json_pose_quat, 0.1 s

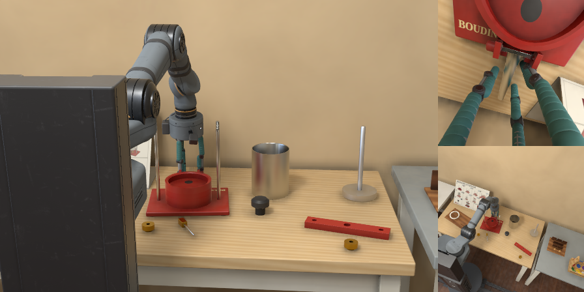R 693 -100 38, 10 1 -100, -90 44 -8, 52. Base. Camera -1083 -377 723, 95 10 -31, 10 -100 -1
{"arm": {"position": [0.693, -0.100, 0.038], "rotation": [0.042, -0.531, 0.846, -0.023], "gripper": 0.052}, "base": [0.000, 0.000, 0.000]}

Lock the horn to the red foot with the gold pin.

{"arm": {"position": [0.693, -0.100, 0.041]}}
